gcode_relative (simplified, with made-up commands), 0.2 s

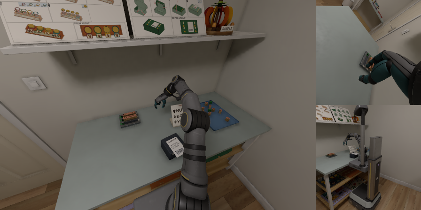R 568 -94 196, 14 -1 -99, 17 99 1, 18, tips 13 18 105, 13 61 106, 5 37 62. Base. Camera 21 127 676, 74 -28 -62, -36 -93 0

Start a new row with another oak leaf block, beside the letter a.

G91 G1 X-19.8 Y-31.3 Z10.6 A0.0 B-0.7 C9.8 S17.5
